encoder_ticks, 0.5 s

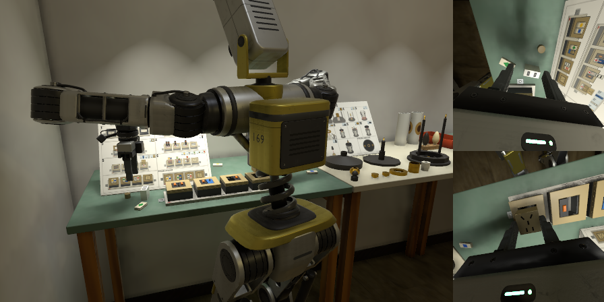R joints 106 46 -109 139 -82 75 -78, 252 -135 115, -12 3 -99, 21 98 0, 44. L joints 109 70 -118 117 92 -78 -69, 378 306 100, 0 0 -100, 90 -43 0, 59. Torso joints 422. Base. Camera -608 460 429, 85 -45 -26, -47 -88 -2
3249,2567,806,3632,1120,2901,1159,44,3290,2839,710,3380,3090,1156,1259,59,422,0,0,2048

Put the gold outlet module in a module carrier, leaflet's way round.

3245,2566,804,3633,1114,2899,1162,33,3253,2765,683,3393,3059,1219,1341,59,421,0,0,2048
